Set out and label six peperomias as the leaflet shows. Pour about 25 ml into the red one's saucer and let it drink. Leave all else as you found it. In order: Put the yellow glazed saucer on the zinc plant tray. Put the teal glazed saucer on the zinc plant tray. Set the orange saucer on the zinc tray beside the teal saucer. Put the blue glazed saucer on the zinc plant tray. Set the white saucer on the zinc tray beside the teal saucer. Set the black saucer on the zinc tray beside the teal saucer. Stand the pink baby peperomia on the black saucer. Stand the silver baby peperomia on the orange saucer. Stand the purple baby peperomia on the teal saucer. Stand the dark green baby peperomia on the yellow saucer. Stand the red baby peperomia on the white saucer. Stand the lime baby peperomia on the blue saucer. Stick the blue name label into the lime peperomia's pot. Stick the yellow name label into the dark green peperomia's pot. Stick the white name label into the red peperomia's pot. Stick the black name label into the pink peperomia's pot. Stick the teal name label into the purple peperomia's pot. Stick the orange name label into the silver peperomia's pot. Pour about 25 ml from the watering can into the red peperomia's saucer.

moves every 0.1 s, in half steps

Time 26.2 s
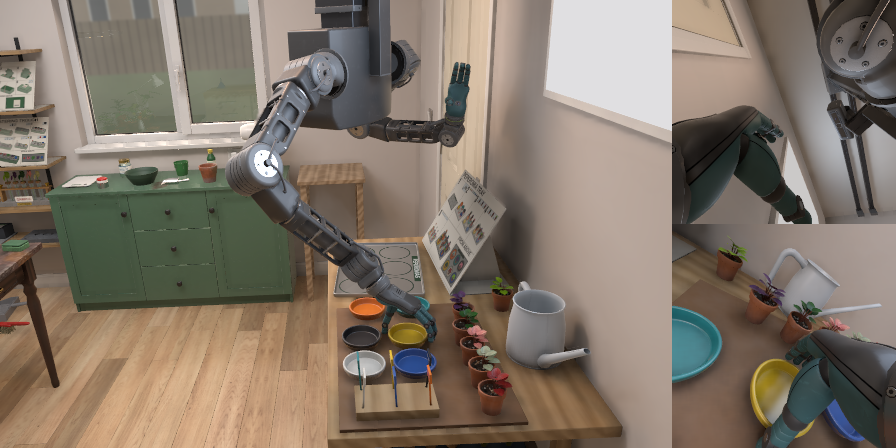C521 R535688548508600497594492467096t515486622i521608623m504610624r488609620e450575537 L586550672479458412473590464096t515512623i521394624m504394625r487393622e519590754

Rt500501501i500496502m500495502r500496502
Rt500510503i500489502m500489502r500489502
Rt500510503i500489502r500489501
Rt500510502m500487501r500488500
Rt500497499i500498501m500500501r500495500
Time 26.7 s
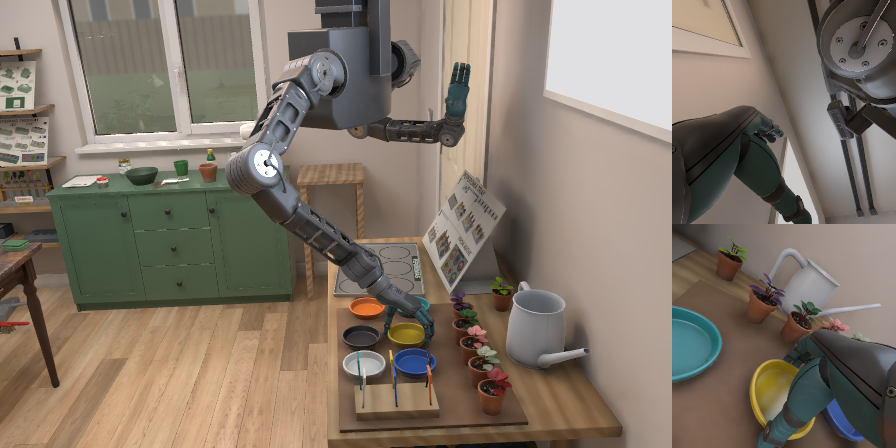C521 R535687548508600497594492467095t515490624i521600625m504600625r488598622e450574537 L586550672479458412473590464096t515512623i521394624m504394625r487393622e519590754

Rt500502500i500496501m500499500r500499500
Rt500509502i500494501r500499500
Rt499513503i500494501m500497500
Rt499511503m500498500r500499500
Rt499515504i499489501m500492500
hold
